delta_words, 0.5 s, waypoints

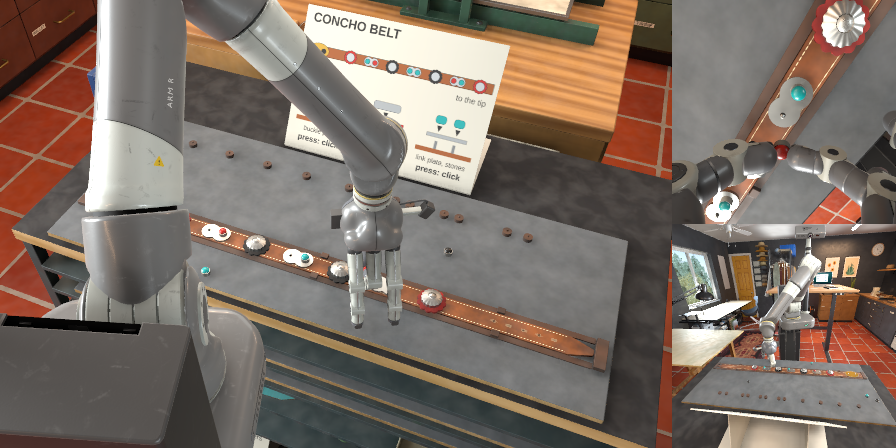R 60 897 739, 0 100 0, 11 0 -99, 8, tips 0 -18 158, 30 97 175, 0 13 160, -30 96 176. Base. Camera 958, 0 73 69, 100 -1 0

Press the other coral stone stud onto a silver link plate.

R right 8 down 9 away 3 cw 5 close 8t500506497i500499501m500491495r500499500 B500500500
